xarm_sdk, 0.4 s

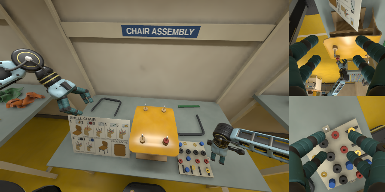R 331 -395 870, -14 -28 -95, -90 43 1, 33, tips 19 -25 131, 19 25 131, -19 24 131, -19 -25 131. L 388 306 1170, -7 -45 -89, 99 -16 0, 55, tips 19 36 131, 19 -35 131, -19 -35 131, -19 36 131. Base. Camera 134 7 1504, 72 6 -69, 8 -100 0
right.set_servo_cartesian([330.6, -394.7, 869.5, 179.5, -18.1, -115.5])
right.set_gripper_position(251)
right.move_thumb(18.6, -24.6, 131.2)
right.move_index(18.6, 24.6, 130.9)
right.move_middle(-18.6, 24.3, 130.9)
right.move_ring(-18.6, -24.6, 131.1)
left.set_servo_cartesian([388.0, 306.4, 1170.0, -179.8, 26.9, 81.1])
left.set_gripper_position(418)
left.move_thumb(18.5, 35.6, 131.2)
left.move_index(18.6, -35.4, 131.3)
left.move_middle(-18.6, -35.4, 131.4)
left.move_ring(-18.6, 35.5, 131.3)
base.move(0.0, 0.0, 0.0)

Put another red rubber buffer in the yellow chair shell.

right.set_servo_cartesian([322.9, -413.7, 783.2, 179.8, -18.0, -129.7])
right.set_gripper_position(249)
right.move_thumb(18.6, -24.5, 131.2)
right.move_index(18.6, 24.4, 131.0)
right.move_middle(-18.6, 24.8, 130.8)
right.move_ring(-18.6, -25.4, 130.8)
left.set_servo_cartesian([388.5, 306.4, 1169.8, -179.8, 27.0, 81.1])
left.set_gripper_position(422)
left.move_thumb(18.5, 35.8, 131.2)
left.move_index(18.6, -35.8, 131.4)
left.move_middle(-18.6, -35.8, 131.4)
left.move_ring(-18.6, 35.9, 131.3)
